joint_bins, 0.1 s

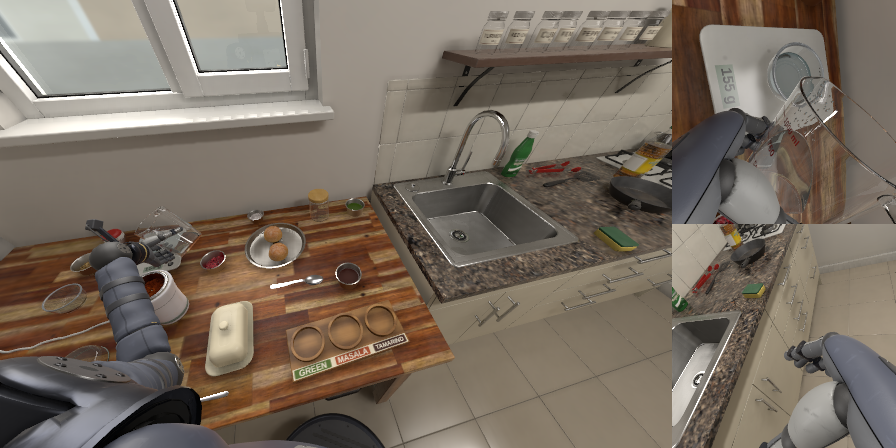R joints -46 39 71 130 71 -64 76, 351 -512 313, 67 47 -58, 46 -87 -18, 96, tips 15 -12 123, 21 106 124, 4 106 125, -13 107 122, -28 104 102. L joints 10 25 54 82 29 -67 93, 468 688 118, 94 -10 -32, 19 -65 74, 96, tips 14 13 122, 21 -109 123, 4 -105 126, -13 -102 122, -28 -101 104. Torso joints 822. Base. Head 16 44. Camera 129 23 677, 69 20 -69, 28 -96 0

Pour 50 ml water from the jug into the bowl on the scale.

128 128 128 128 128 128 128 255 128 128 128 128 128 128 128 128 128 128 128 128 128 128 128 130 128 123 131 127 126 128 238 129 128 128 128 128 128 128 128 128 128 128 128 128 128 128 128 128 128 128 128 128
